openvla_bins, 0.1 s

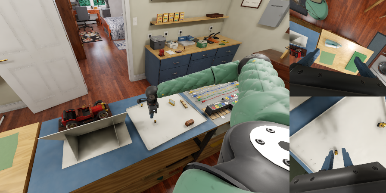R 47 133 918, 0 75 66, -18 -65 74, 27. L -768 167 9, 0 75 66, -83 37 -42, 110. Base. Head -34 41. Camera 790, 0 -75 -66

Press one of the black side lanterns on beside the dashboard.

134 133 131 128 128 128 62 128 128 128 128 128 128 255 128 128 128 128 128
